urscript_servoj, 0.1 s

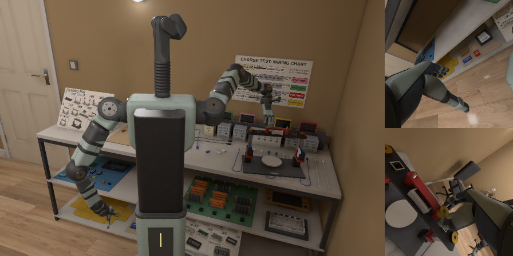R joints 122 23 -35 67 34 -82 108, 355 -570 1037, 1 0 -100, -100 4 -1, 31, tips 12 17 104, 20 61 105, 6 61 105, -8 34 55. L joints 154 146 -44 65 -26 -1 -131, 167 303 528, 1 -2 -100, -100 0 -1, 81, tips 13 10 103, 18 -89 104, 3 -90 105, -11 -90 102. Torso joints 782. Base. Camera -1029 -68 1620, 91 -5 -40, -4 -100 3
servoj([2.1379, 0.4077, -0.6131, 1.1678, 0.5906, -1.4341, 1.8768]) # right
rq_move(158) # right
set_thumb([0.012, 0.017, 0.104]) # right
set_index([0.020, 0.061, 0.105]) # right
set_middle([0.006, 0.061, 0.105]) # right
set_ring([-0.008, 0.034, 0.055]) # right
servoj([2.6898, 2.5511, -0.7643, 1.1330, -0.4469, -0.0238, -2.2884]) # left
rq_move(0) # left
set_thumb([0.013, 0.010, 0.103]) # left
set_index([0.018, -0.089, 0.104]) # left
set_middle([0.003, -0.090, 0.105]) # left
set_ring([-0.011, -0.090, 0.102]) # left
set_torso([0.782])
set_base([0.000, 0.000, 0.0000])

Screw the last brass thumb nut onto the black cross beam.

servoj([2.1448, 0.4030, -0.6206, 1.1714, 0.5908, -1.4388, 1.8722]) # right
rq_move(152) # right
set_thumb([0.013, 0.016, 0.104]) # right
set_index([0.020, 0.063, 0.105]) # right
set_middle([0.006, 0.063, 0.105]) # right
set_ring([-0.009, 0.033, 0.055]) # right
